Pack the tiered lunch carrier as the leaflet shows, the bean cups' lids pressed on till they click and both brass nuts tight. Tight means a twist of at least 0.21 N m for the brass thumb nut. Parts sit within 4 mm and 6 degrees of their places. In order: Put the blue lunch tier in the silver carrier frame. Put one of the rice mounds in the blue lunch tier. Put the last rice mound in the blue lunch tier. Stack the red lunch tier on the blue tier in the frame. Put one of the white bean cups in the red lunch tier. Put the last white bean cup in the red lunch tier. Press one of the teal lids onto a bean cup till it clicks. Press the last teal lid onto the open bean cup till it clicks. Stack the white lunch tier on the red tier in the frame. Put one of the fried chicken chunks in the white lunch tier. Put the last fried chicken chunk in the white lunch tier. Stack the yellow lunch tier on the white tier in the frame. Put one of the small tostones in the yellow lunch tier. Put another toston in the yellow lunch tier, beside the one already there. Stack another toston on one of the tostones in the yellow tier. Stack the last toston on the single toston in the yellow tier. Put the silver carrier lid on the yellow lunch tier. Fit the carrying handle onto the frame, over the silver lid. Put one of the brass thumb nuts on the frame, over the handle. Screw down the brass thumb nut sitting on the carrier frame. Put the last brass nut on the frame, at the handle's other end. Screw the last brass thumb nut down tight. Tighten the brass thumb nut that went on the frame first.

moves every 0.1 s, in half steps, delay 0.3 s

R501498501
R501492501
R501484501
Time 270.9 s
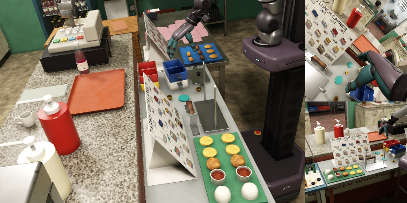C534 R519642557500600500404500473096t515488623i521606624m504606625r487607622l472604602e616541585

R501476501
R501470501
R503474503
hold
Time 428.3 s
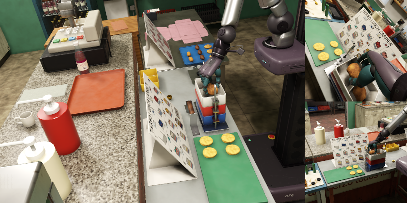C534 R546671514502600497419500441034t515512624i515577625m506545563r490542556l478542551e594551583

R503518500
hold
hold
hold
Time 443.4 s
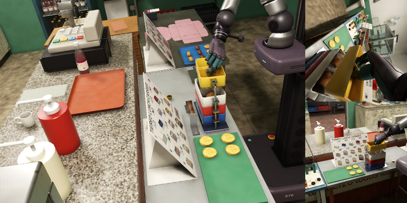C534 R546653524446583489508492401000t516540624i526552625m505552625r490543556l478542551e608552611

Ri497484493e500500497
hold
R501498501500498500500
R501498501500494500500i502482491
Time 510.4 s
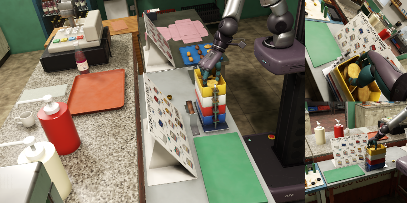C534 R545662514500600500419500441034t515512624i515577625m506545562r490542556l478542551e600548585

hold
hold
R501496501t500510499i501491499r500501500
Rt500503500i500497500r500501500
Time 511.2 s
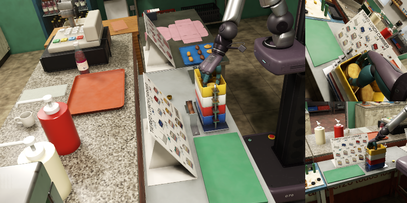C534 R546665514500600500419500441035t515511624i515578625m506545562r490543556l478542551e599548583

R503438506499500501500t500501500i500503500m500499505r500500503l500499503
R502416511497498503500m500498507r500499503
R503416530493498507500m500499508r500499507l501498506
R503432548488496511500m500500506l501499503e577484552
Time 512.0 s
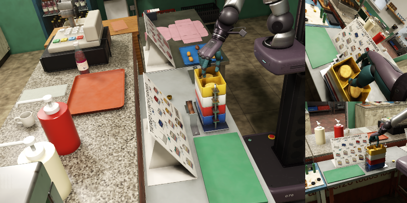C534 R545649519496600496420494441038t515510624i515583625m506543572r490541563l479540556e611545592

R503494611475494520500l500500502
R503498613476494521500
R503500605479494519500l501500501
R503502572485496513500
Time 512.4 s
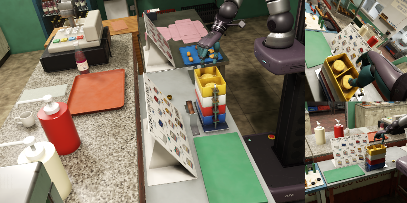C534 R545646531487598484423480440038t515510624i515583625m506543574r490541565l478540558e621546604

hold
hold
R500500503t500503500i500496500
R497500524497500503500t500510500i500495500e518480475
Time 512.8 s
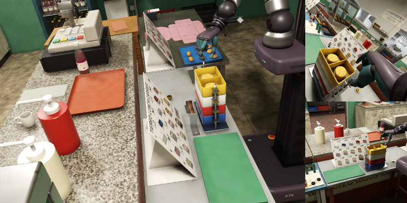C534 R545645546479594473427466441038t515510624i515583625m506543574r490541566l479540559e627557628

R497504551494496505500i500495500
R503508575493494507500t500504500i501495500
R509516597493492504500t499503500i500495500
R507518615494492505500t500502500i500496500
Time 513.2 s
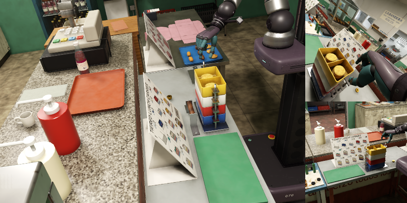C534 R544645548477593472427464441030t515516624i515579625m506543574r490541566l479540559e629559631

R500522629497492503500t500508499i500493499m500500498r500500498l500500498
R500528635503490500500t500502500i500498500m500500501r500499500l500499500
R500534635510490493500t500499500i500501500m500500501r500500501
R499540633515490489500
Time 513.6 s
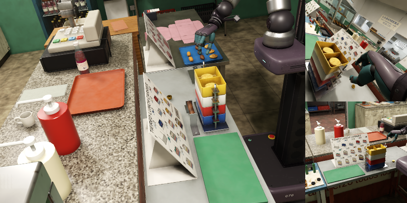C534 R544647564474591467431459440023t515520624i515574625m506543574r490541566l479540559e635555626

R497548629521492487500l500500501
R496556624525492483500
R495566617526492482500
R497576610528494480500
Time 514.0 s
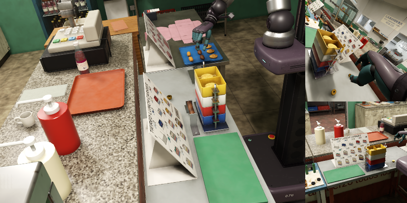C534 R544653585478593470434463435022t515521624i515573625m506543574r490540566l479539559e635555626

R496588600529494482500
R497598592529494482500
R496610576526494484500
R497620562522496486500
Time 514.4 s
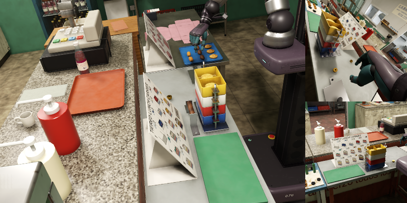C534 R543664605489598482434479428023t515520624i515573625m506543574r490541566l478539560e628557628

R500622545516498491500
R501616531512498492500
R502600517e454560539
R501580507
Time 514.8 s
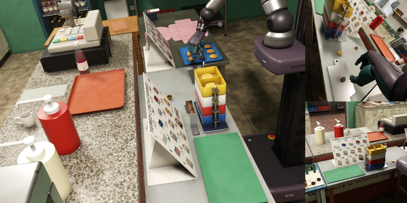C534 R543682618498600495435495425023t515520624i515573625m506543574r490541566l478539560e618564635

R501552504
R503528500503500500500
hold
hold
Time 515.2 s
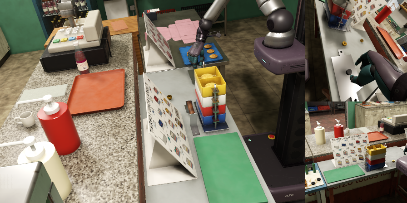C534 R543698621501600499435499424023t515520624i515573625m506543574r490541566l478539560e610574642

hold
hold
hold
hold
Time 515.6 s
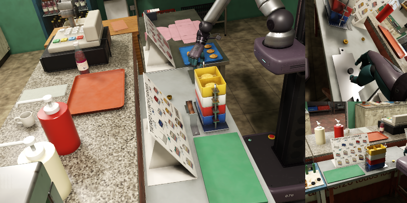C534 R543700621501600500435500424023t515520624i515573625m506543574r490541566l478539560e609577643

R502498496
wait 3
R501502499
R500510497
R500520497499498501500
R499530499
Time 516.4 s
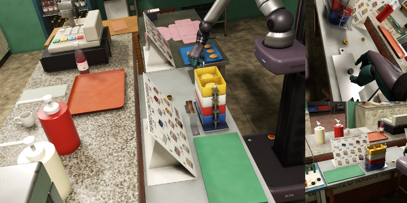C534 R543700621500600500435500424023t515520624i515573625m506543574r490541566l478539560e609577643

R499534499
R499534499
R500528497t500505500i500496500
R503520497
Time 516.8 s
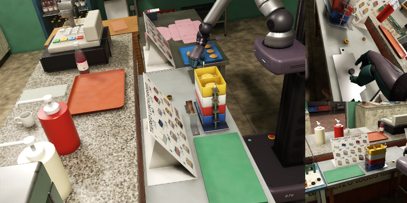C534 R543703621500600499436500424023t515520624i515573625m506543574r490541566l478539560e608579644

Rt500505500i500496500
Rt500504500i500496500
Rt500504500i500496500
Rt500504500i500496500
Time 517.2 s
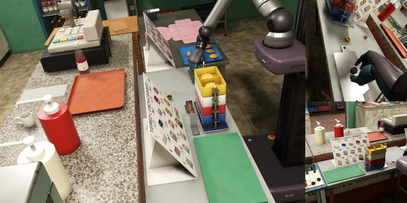C534 R543708621500600499436499423018t515524624i515571625m506543574r490541566l478539560e607584647

Rt500499500i500496500
Ri500496500
Ri500496500
Ri500498500
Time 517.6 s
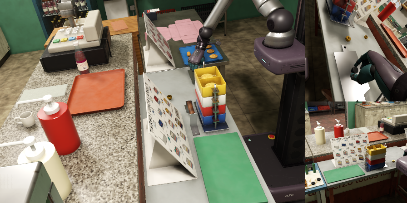C534 R543709621500600499436499423012t515528624i515567625m506543574r490541566l478539560e607584647

Rt500505499i500497499m500500499r500500499l500500499
Rt501510498i501493498m500500497r500500497l501501498
Rt501512497i501490497l501501497
R501492499m500500497r500500497
R501476499t501511498i502489497m500500497r500500497l501500498
R500450497m500500497r500500497l500500498
R502416496m500500497r500500497l500500498
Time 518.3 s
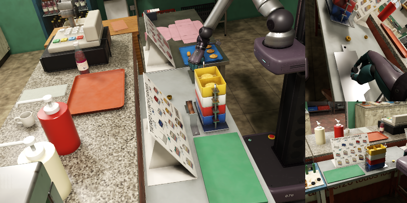C534 R543709621500600499436499423009t515529624i515563625m506543572r490541564l479540558e607584647

R500388492t501511497m500500497r500500497l500500498
R502368487
R504360478m500500497r500501497l500501498
R503356468
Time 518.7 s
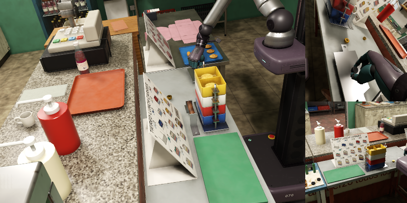C534 R543702621500600499436499423009t515529625i516562625m506544568r490540561l479540555e608579644

R504358456
R503362446m500501498r500501499l500501498e540414392
R504370432
R504378421
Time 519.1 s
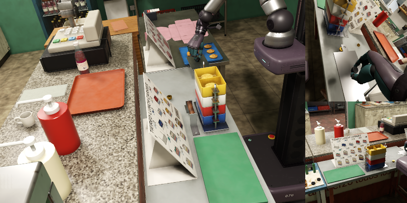C534 R543681618500600499436499424009t515529624i516562625m507544565r490541557l478541553e615563633

R505388407r499501499
R506398395
R506412384
R505424374
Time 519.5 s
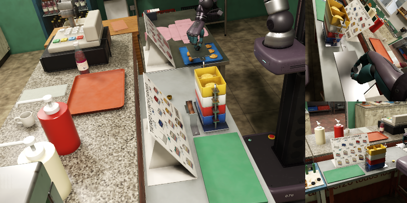C534 R543660608500600500436499423009t515529624i516562625m507545563r490542557l478541551e622550615

R506438369
R506450363
R506462360
R506472357
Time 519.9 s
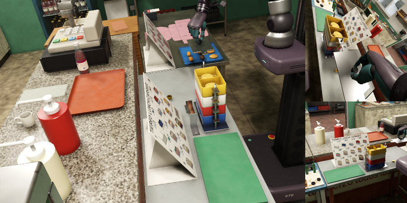C534 R543645591500600500436500424009t515529624i516562625m507545563r490543556l478542551e628542596

R506482357
R506490354
R505498356
R505504356
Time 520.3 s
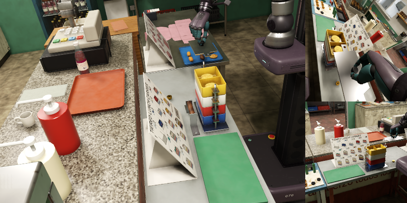C534 R544638568500600500436500423009t515529624i516562625m507545563r490543556l478542551e633540582

R507514362
R507526370
R504536394
R502540428
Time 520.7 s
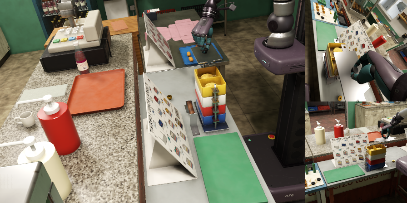C534 R544637545500600500436500423009t515529624i516562625m507545563r490543556l478542551e634540579

R502534460
hold
R502508496499500501500
hold
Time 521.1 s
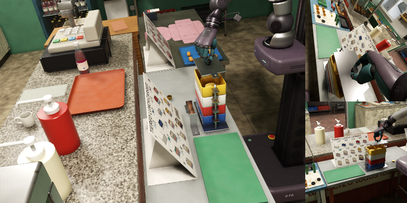C534 R545642526500600500436500423009t515529624i516562625m507545563r490543556l478542551e624541585

hold
hold
hold
hold
